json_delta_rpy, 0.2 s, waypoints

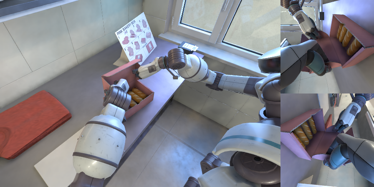R 748 11 155, 82 -9 -57, 10 99 0, 0, tips 21 38 153, 27 56 151, 9 56 79. L 739 207 153, 81 13 -56, -16 99 0, 0, tips 21 -38 153, 27 -57 151, 9 -57 80. Camera 238 505 738, 47 -49 -73, -69 -72 4

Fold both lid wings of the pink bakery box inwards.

{"right": {"position": {"x": -3.1, "y": 7.2, "z": -1.8}, "rotation": {"roll": 0.0, "pitch": -0.7, "yaw": -2.5}, "thumb": {"thumb_x": 1.9, "thumb_y": 13.8, "thumb_z": -3.8}, "index": {"index_x": 0.5, "index_y": -1.8, "index_z": -0.8}, "middle": {"middle_x": 0.0, "middle_y": -0.1, "middle_z": -0.9}}, "left": {"position": {"x": -3.5, "y": -4.9, "z": -1.7}, "rotation": {"roll": -0.4, "pitch": -1.0, "yaw": 0.0}, "thumb": {"thumb_x": 1.9, "thumb_y": -14.4, "thumb_z": -4.0}, "index": {"index_x": 0.0, "index_y": 2.0, "index_z": 0.0}, "middle": {"middle_x": 0.0, "middle_y": 1.1, "middle_z": -1.0}}}
